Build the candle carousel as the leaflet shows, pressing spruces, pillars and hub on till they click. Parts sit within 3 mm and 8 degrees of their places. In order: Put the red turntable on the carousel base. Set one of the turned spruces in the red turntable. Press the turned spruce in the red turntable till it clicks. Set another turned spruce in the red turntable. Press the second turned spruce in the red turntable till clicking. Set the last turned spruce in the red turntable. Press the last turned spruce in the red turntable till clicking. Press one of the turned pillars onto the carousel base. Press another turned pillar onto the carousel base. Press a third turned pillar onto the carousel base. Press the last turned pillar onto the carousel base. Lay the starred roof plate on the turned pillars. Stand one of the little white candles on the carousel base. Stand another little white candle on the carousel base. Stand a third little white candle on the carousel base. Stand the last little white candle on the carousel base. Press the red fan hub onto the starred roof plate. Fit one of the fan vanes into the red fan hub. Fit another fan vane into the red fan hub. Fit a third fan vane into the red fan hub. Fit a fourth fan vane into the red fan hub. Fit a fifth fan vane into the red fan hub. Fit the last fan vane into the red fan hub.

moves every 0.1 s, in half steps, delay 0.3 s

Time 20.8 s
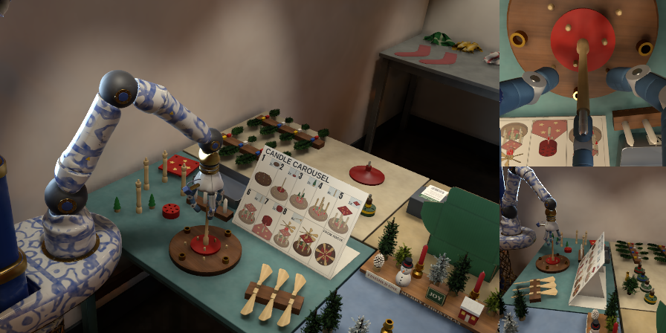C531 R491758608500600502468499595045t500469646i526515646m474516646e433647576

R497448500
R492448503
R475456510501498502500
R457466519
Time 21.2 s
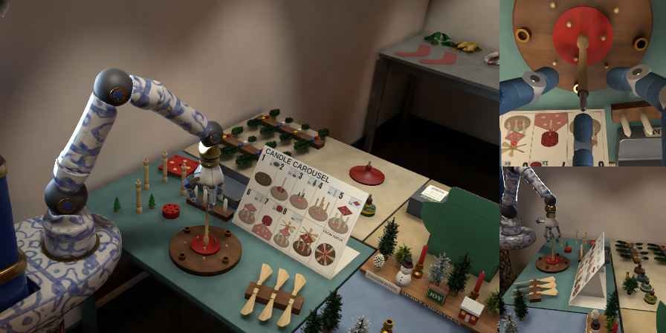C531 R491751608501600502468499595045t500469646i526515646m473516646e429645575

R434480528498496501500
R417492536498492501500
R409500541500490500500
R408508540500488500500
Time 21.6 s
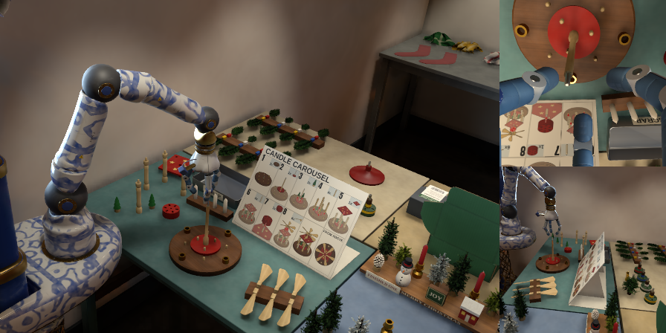C531 R486742610500600502467498595045t500469646i526515646m473516646e422642573

R406516541498488501500
R406518541500490503500
R406520541500490503500
R408524540501488502500
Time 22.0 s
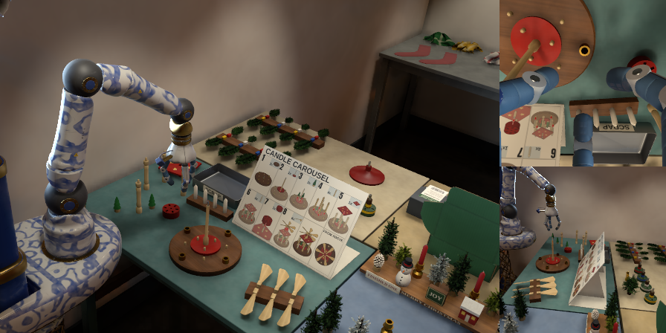C531 R469741617501600501462499592045t500469646i526515646m473516646e411640572

R409526541500488500500
R408526540500488500500
R408528540500490503500
R408532540500490503500
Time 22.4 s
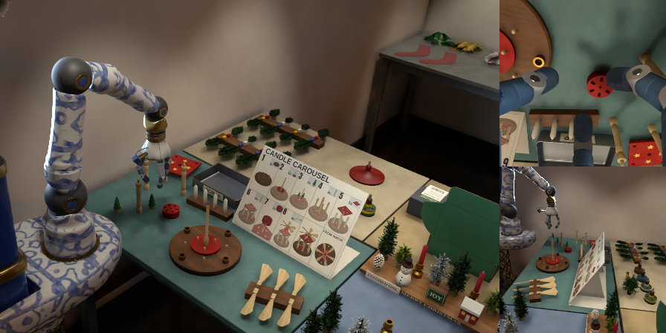C531 R448745626501600500454500589045t500469646i526515646m473516646e405639572

R411534540501488502500
R411534540501488502500
R412536539500490503500
R411538540500490503500
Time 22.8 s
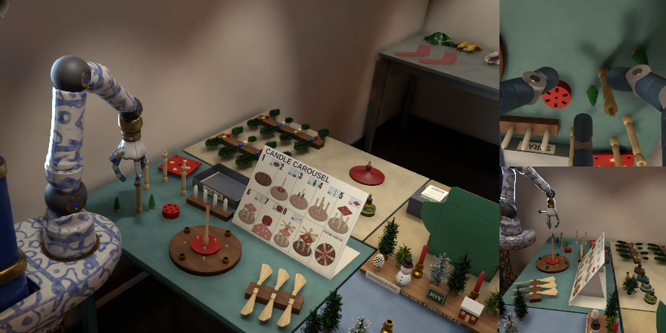C531 R426753636501600499446501584045t500469646i526515646m473516646e404639575

R412538539501488502500
R411540537501488502500
R414544538501490502500
R420546536501492502500
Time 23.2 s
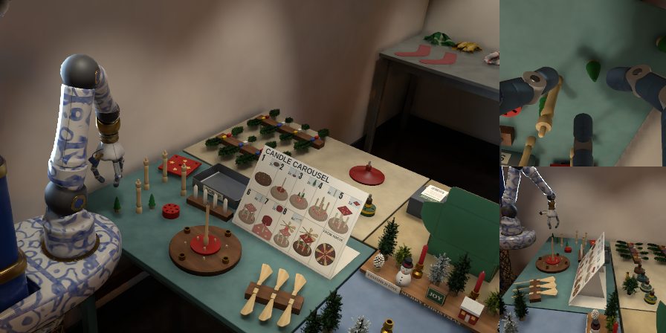C531 R406761645501600499439501579045t500469646i526515646m473516646e407642586

R434542531501494502500
R448536523
R465530516
R478524511
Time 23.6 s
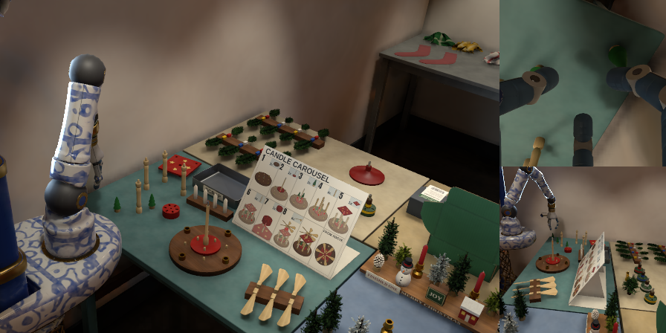C531 R389769652501600499433501575045t500469646i526515646m473516646e407648601

R489516505
R496510501
R500504500
hold
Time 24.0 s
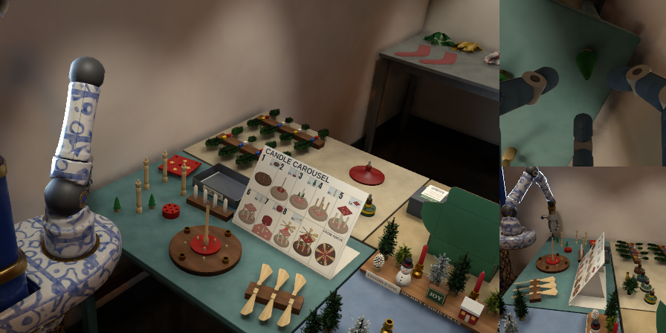C531 R379777656500600499432501573045t500469646i526515646m473516646e404653610

hold
R500510500t500503500i498499500m502499500
R500522500t500505500i496498500m504498500
R501534502
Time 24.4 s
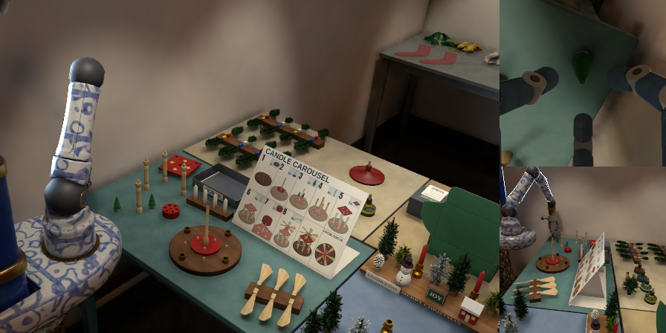C531 R378779657500600499432501573045t500469646i526515646m473516646e403653611

R501538502501498502500t500505500i496498500m504498500
R501534502t500505500i497498500m504497500
R500526500t500505500i497498500
R500518500t500505500i497498500m504497500
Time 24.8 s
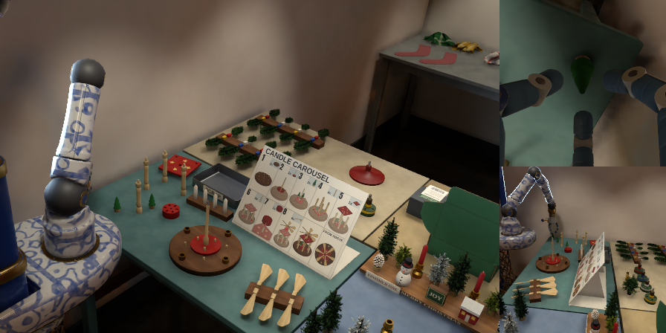C531 R378783657500600499432501573038t500473646i523514646m476514646e403656614

R500512500t500505500i496498500m504498500
R502506499t500505500i496498500m504498500
Rt500505500i496498500m504498500
R500500500t500505500i496498500m504498500
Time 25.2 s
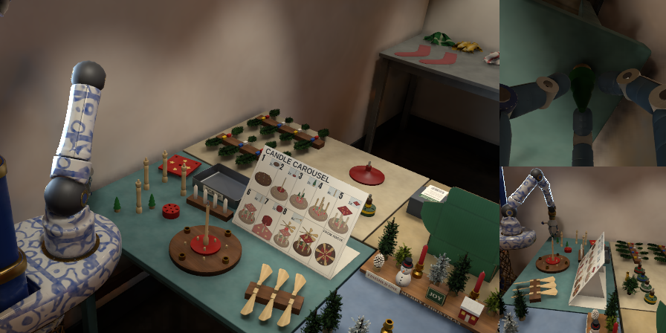C531 R378790657499600499432500573026t500480646i519511646m481511646e402659618

Rt500505500i496498500m504498500
Rt500505500i496497500m504497500
Rt500501500i500499500m500499500
Rt500505497i494496496m506496496
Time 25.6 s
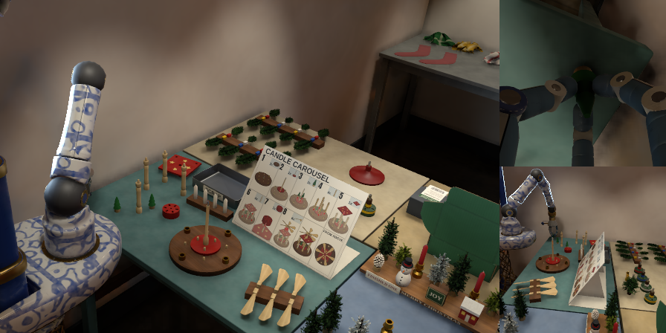C531 R378790657499600499432500573017t500486647i515509646m485509646e402659619

Rt500510494i488493492m512493492
Rt500513492i484491490m516491490
R500498500t500511494i485492492
R500490500m515492492
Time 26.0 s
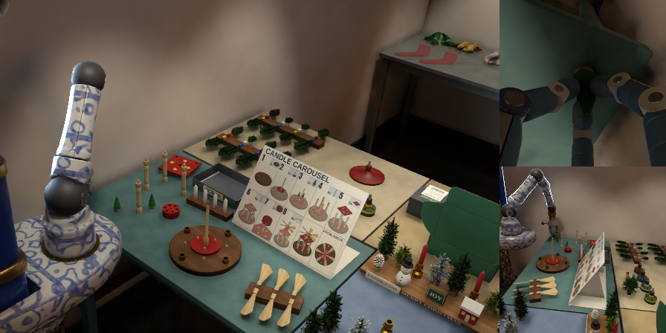C531 R378790657499600500432500573011t500489646i513507646m487507646e402659619

R503480498
R515468494499502498500
R531460488499504498500
R554456478499508498500
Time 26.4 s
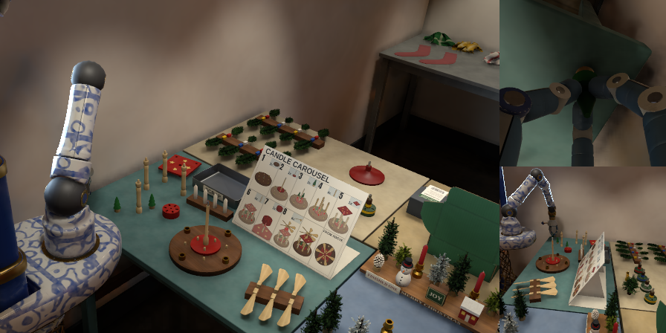C531 R378789657499600500432500573009t500490645i513507646m488507645e402659618

R575456470498514497500
R589458465496520495500
R593462462496524495500
R595466463498524494500
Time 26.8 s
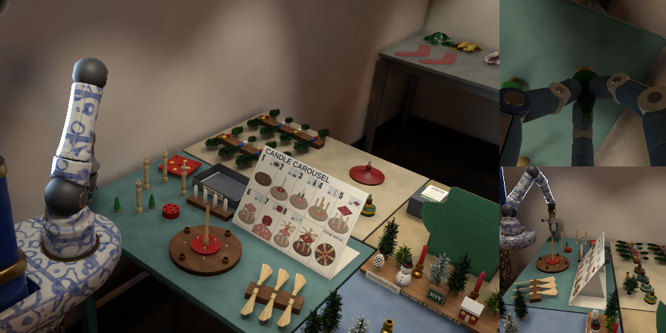C531 R387780653501600499435501576009t500490645i513507646m488507646e406653611

R596470462498524494500
R597474459495524494500i484493492
R598476461497524492500
R599478460497524492500
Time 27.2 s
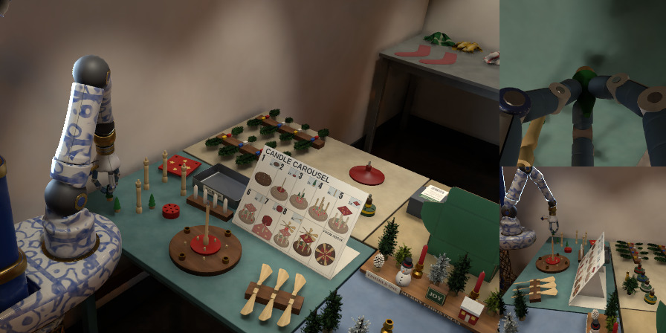C531 R407772645504600498450504586009t500490645i513507646m488507646e410646597

R599478460498524494500
R599482463498524494500
R599486460499524491500
R599488460499524491500
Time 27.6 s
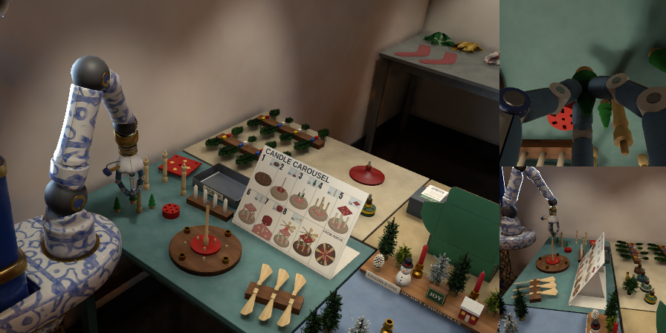C531 R429767637507600495466507594009t500490645i512507646m488507646e412643588

R601490459499524491500
R599496460499524491500
R599504460499522491500t500510495i484493491m515493491
R597512459500520493500
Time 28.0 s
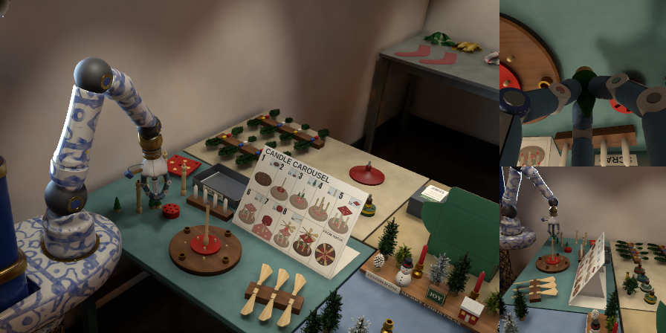C531 R451764628510599493485509598009t500490645i512507646m488507646e415643584

R591520461500516493500
R573530467
R552538477500504497500
R531538488
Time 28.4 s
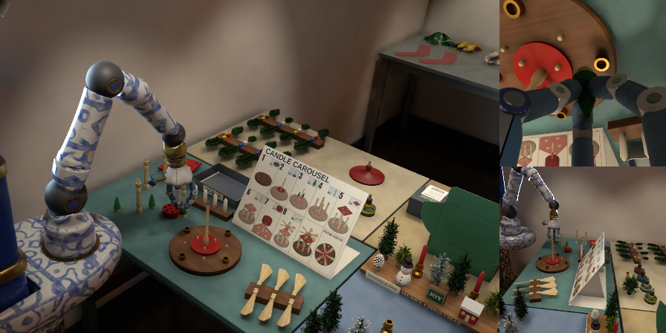C531 R473765619513599490501510600009t500490645i512507646m488507646e423645584

R513534493e526514508
R505524496
R503516498
hold
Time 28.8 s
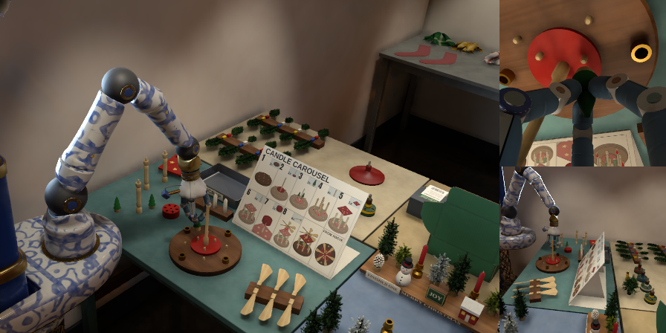C531 R482773614514598490505510599009t500490646i512507646m488507646e432649586

hold
hold
R499502498
R498506497
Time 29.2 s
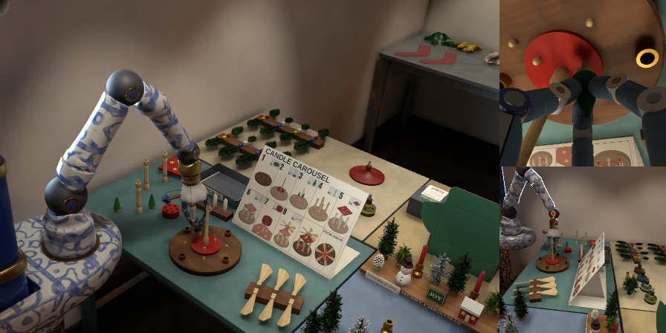C531 R483776614515598490505510599009t500490646i512507646m488507646e434651587

R498506497
R499504498i484494490m516494491
R499506498
R499510498
R500510500
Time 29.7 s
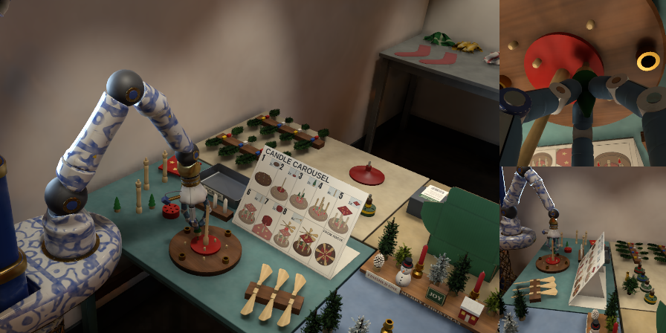C531 R483777613515598490505510599009t500490646i512507646m488507646e435651587

R500508500
R500508500
R500508500
hold
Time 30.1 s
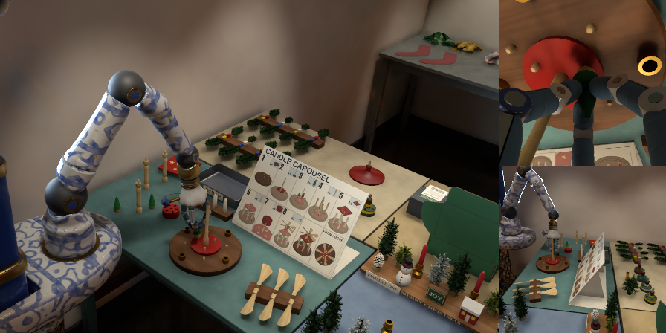C531 R483779613515598490505510599009t500491645i513508645m488507646e436652588

R500502500
hold
hold
hold
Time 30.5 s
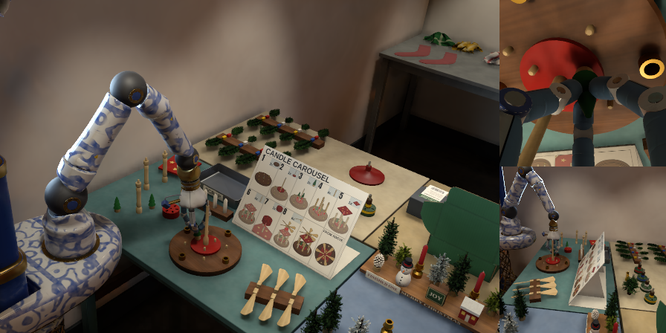C531 R483781613515598490505510599009t500491645i513508645m488508646e436652589

hold
hold
hold
hold
hold
hold
Rt500508496i483494491
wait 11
Ri482494490m516493491
hold
hold
hold
hold
Rt500506497i486495493m513494493
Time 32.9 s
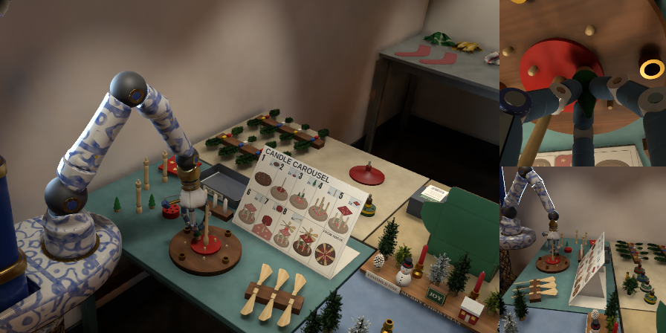C531 R483781613515598490505510599009t500490645i512508646m488508646e436652589

Rt500502499i494498498m505498498
Rt500499500i501500500m499500500
Rt500499500i501501500m499501500
Rt500498500i501501500m499501500
Rt500498500i501501500m499501500
Rt500496500i503502500m497502500
hold
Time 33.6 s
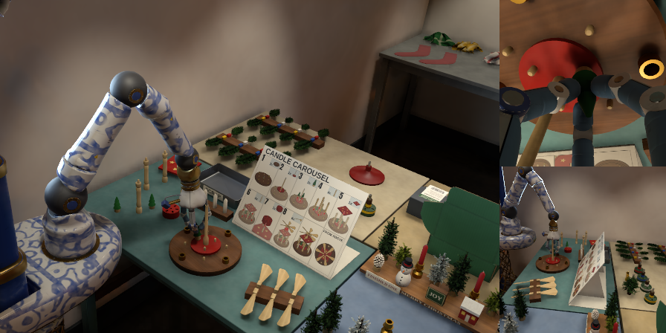C531 R483781613515598490505510599013t500489646i514509646m486508646e436652589

Rt500496500i501501500
Rt500496500
R500498500
R500492500499500498500
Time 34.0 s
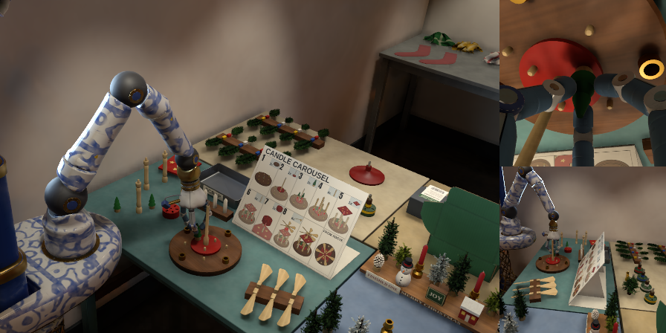C531 R483781613515598490505510599019t500485646i516510646m484510646e436652589

R502486499496500495500t500499500i501500500
R502474499494500492500t500499500
R503464500495500489500t500499501
R503468500496500491500
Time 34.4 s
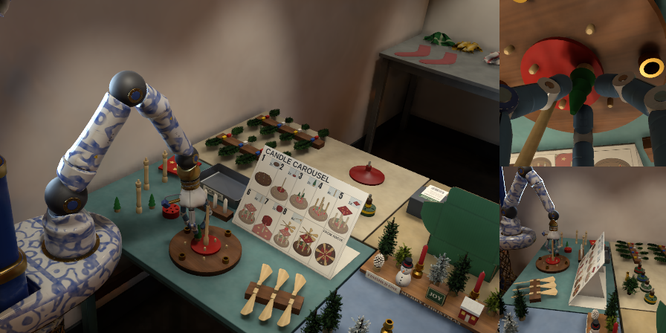C531 R483780613515598490505510599022t500481646i516510646m483510646e436652589

R502478499495500494500
R502490499
R500496500
hold
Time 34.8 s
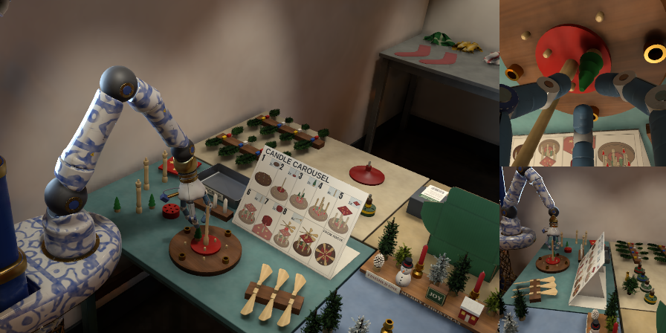C531 R483774613522597486505513599024t500480647i517510646m483510646e430649589

hold
Rt500503500i499499500m501499500
Rt500505500i497498500m503497500
R502500499501502502500t500505500
Rt500505500i496498500m504498500
R500500500500500500500t500505500i496498500m504498500
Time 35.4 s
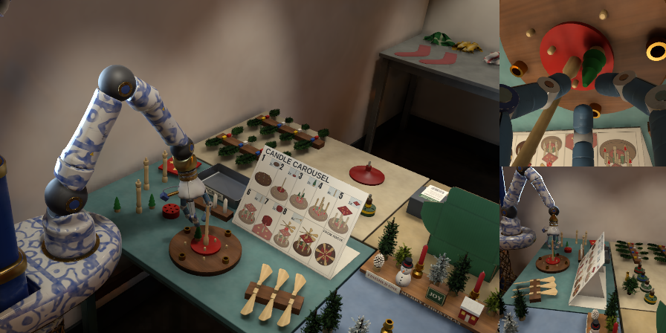C531 R484772612523596485505514599023t500481647i517510646m483510646e429649589

Rt500505500i496498500m504498500
R500502500t500505500i496498500m504498500
Rt500505500i496497500m504498500
R500502500t500505500i496497500m504498500
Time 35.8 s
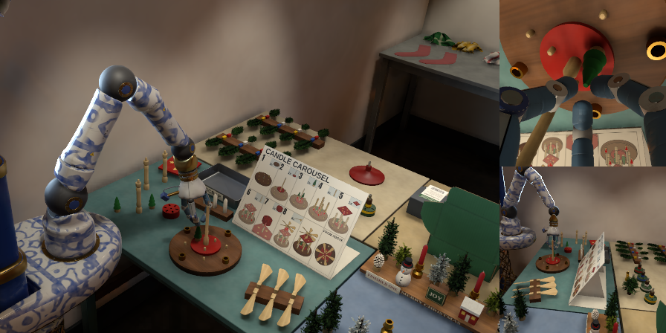C531 R484772612523596485506514599012t500488647i513508646m487507646e429649589

R500502500i496497500m504497500
R500504500i496497500m505497500
R500506500t500503499i498499499m502498499
R500510500t500506497i494497497m506496497
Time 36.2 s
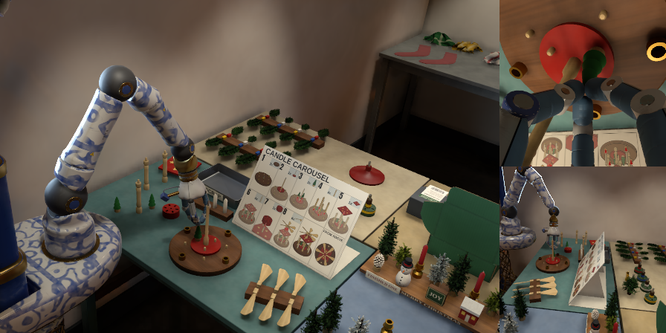C531 R484773612523596485506514599002t500493647i509505647m491505647e430649589

R500512500m506496496
R500516500t500506497i495497497
R499520498t500508496i494496496m508495495
R500526497
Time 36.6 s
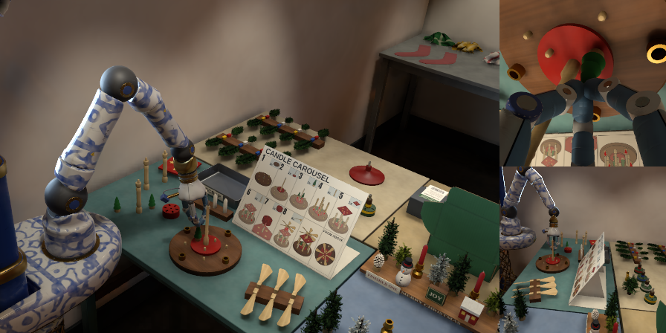C531 R484774612523596485506514599000t500494648i508505647m493505648e430650590

R503532498t500507497
R503532498
hold
R505518496
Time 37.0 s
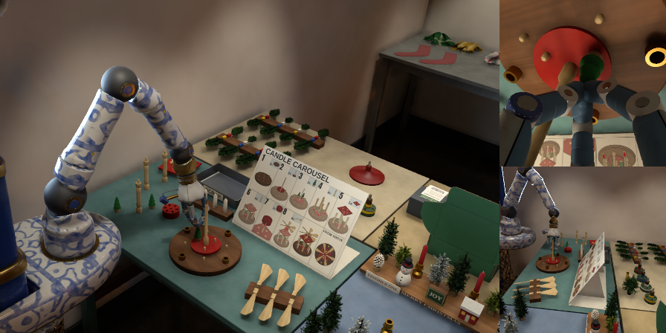C531 R483776613523596485506514599000t500496647i506504646m494503646e431650591

R505506496
R503496498
R503488498
R502488499
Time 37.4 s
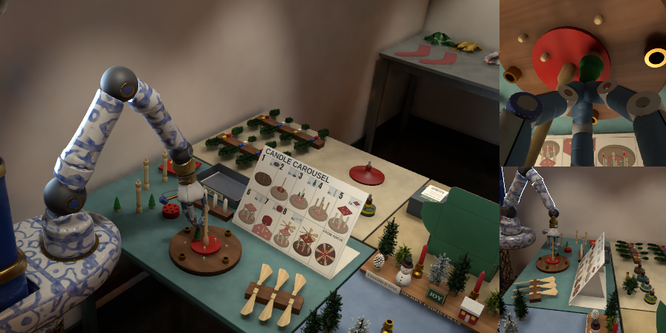C531 R483776613524596485506514599000t500496647i506504646m494504646e431650591

Ri493495496
Rt500508496i491494495m509494495
R500500500t500509495i490493494m510493494
hold
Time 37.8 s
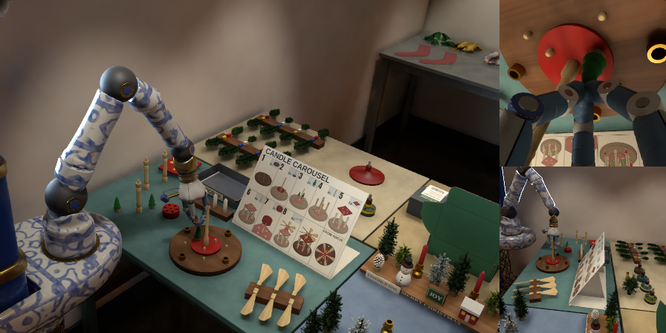C531 R484774612523596485506514599000t500495647i506505646m494504646e430649590

R498492501t500501497i497497497m503497496
R494482505t500485499i511505499m490505499
R481470511t500476499i520511500m481511500
R467464519501500502500t500478500i519511501m481511501
R448462530502500503500
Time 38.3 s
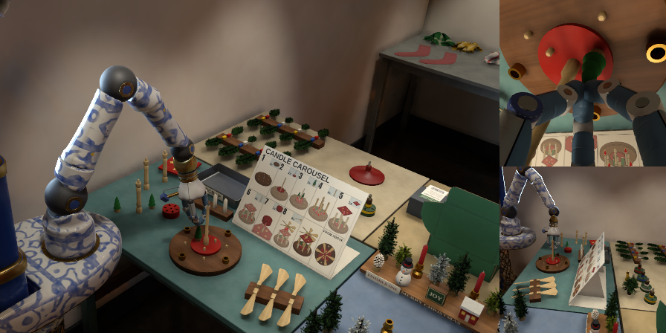C531 R484773613523596485506514599000t500494647i506504646m493504647e429649589

R431464541502500506500
R418466547503500508500
R413470551504500509500m499501500
R412474549504500509500
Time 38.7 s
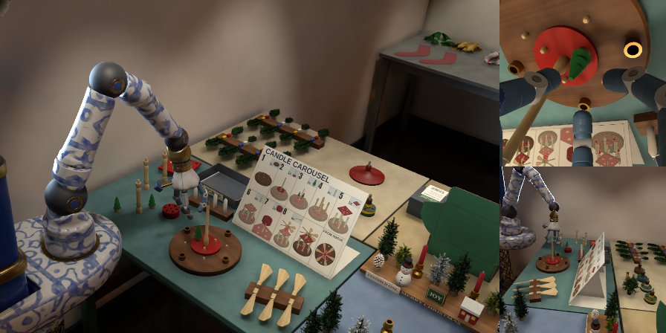C531 R478767616522596486506513599039t500471646i524514646m477513646e423645586

R410478550504500509500
R409482551505500511500
R410488553505500511500
R410490553506500508500
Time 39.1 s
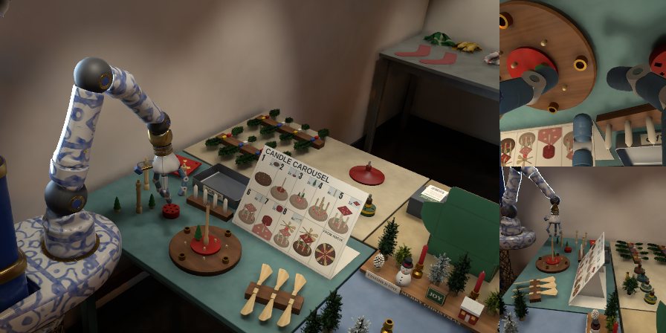C531 R460759626518598488505511599046t500469646i527515646m473515646e414642584

R410494553506500508500
R409500551505500511500
R412510552505498511500
R416520548507500510500
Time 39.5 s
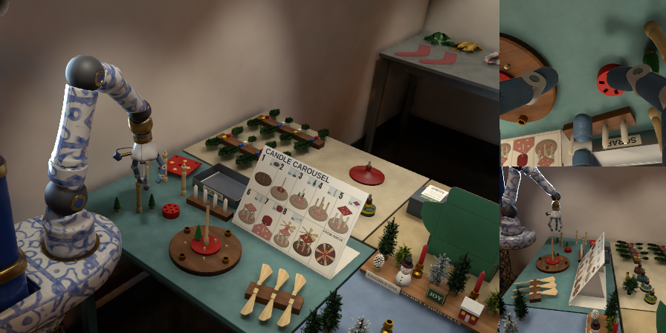C531 R438755639511599492505507600046t500469646i527516646m473516646e409642584

R427530543506500508500
R444540531503500508500
R465548520505500506500
R483560510504500505500
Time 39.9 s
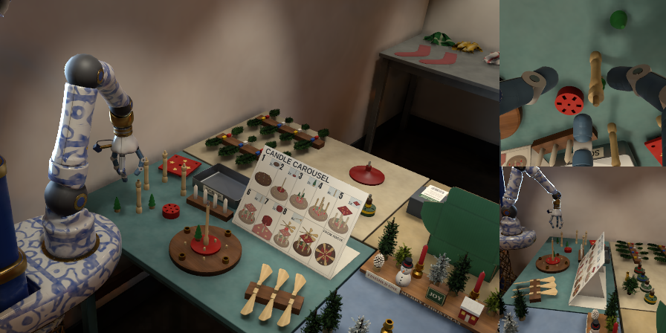C531 R418757650505600496504504600046t500469646i527516646m473516647e408643589

R495566504504500505500
R500556500
R500542497
R500528500
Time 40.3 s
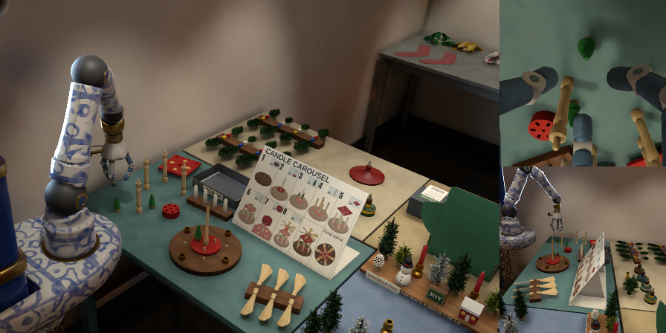C531 R409768655501600498504502600046t500469646i527516646m473516647e410647599

R501516502
R500508500
hold
hold
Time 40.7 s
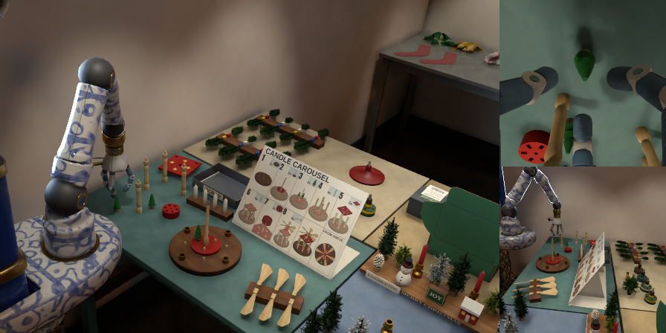C531 R409778655500600499504501600046t500469646i527516646m473516647e412651605

hold
R500510500t500505500i496498500m504498500
R500520500
R500530500t500505500i496498500m504498500
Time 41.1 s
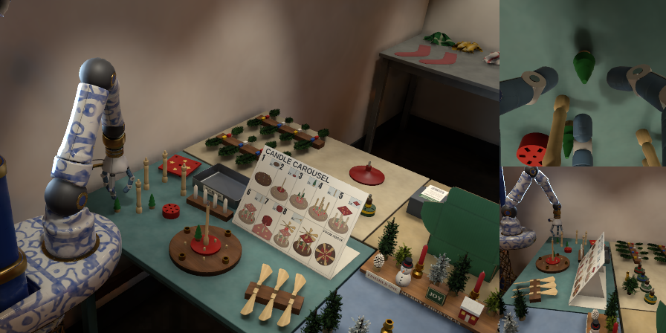C531 R409779655500600499504501600046t500469646i527516646m473516647e412651606

R500536500t500505500i496498500m504497500
R500534500t500505500i496498500m504497500
R500526500t500505500i496497500m504497500
R500518500t500505500i496497500m504498500
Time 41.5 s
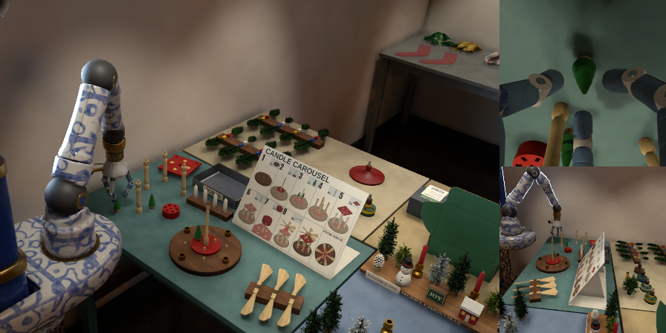C531 R409784655500600499504501600037t500474646i523513646m477514646e412653609

R500512500t500505500i496497500m504498500
R500506500t500505500i496498500m504498500
Rt500505500i496498500m504498500
Rt500505500i496498500m504498500
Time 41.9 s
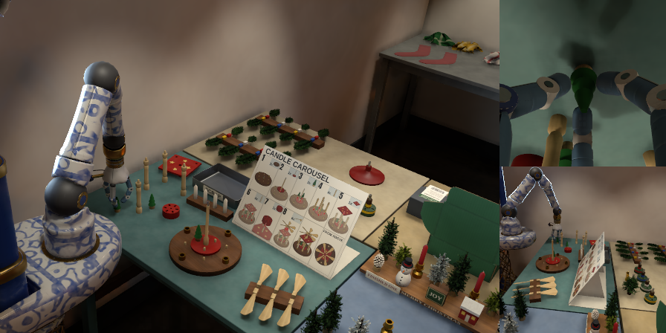C531 R409790655500600499504501600025t500481646i518510647m481510647e413657614

Rt500505500i496498500m504498500
Rt500505500i496497500m504497500
Rt500502499i497498498m503498498
Rt500506496i491495494m509495494
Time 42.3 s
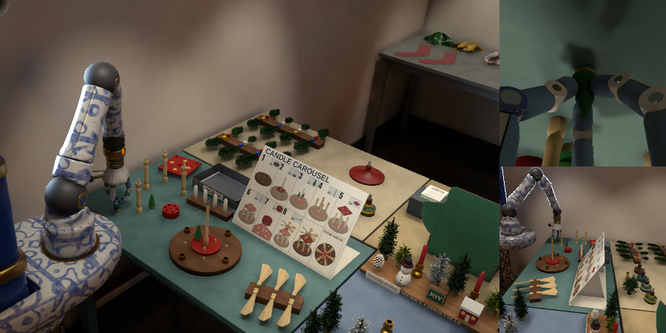C531 R409790655500600499504501600015t500487646i514508647m485508647e413657614

Rt500511494i485492491m515492491
Rt500512493i484491490m516491490
Ri485491491
R500492500
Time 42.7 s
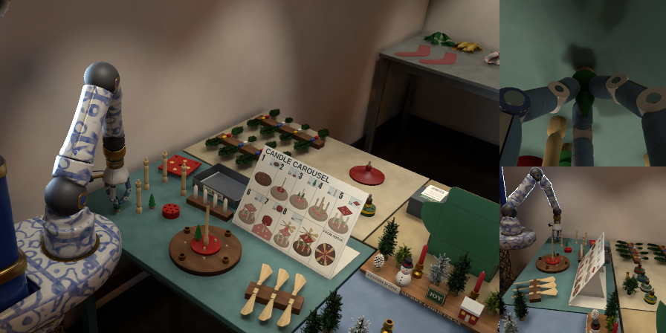C531 R409790655500600499504501600011t500489646i512507646m487507646e413657614

R502480499
R502464499
R502448499
R505432494503500500500
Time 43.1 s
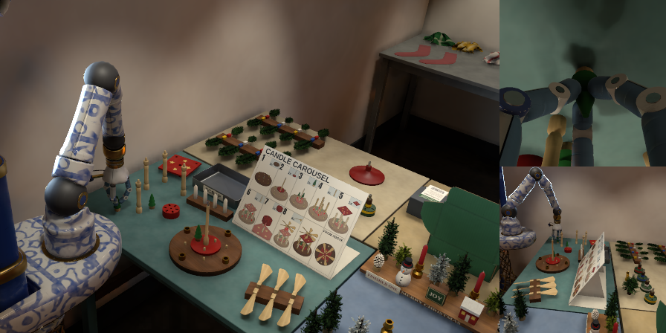C531 R409789655500600499504501600009t500490646i512507646m488507646e413657614

R515422487
R529420472503500500500
R545424460504500499500
R557432449504500499500
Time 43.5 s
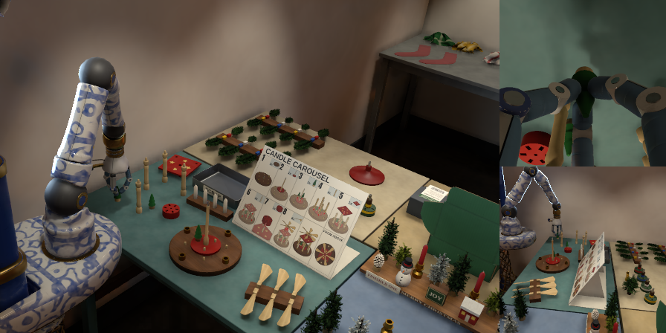C531 R410776654500600501504499600009t500490646i512507646m488507646e412651605

R564442441503500500500
R570452439503502500500
R572460435504502499500
R575468433
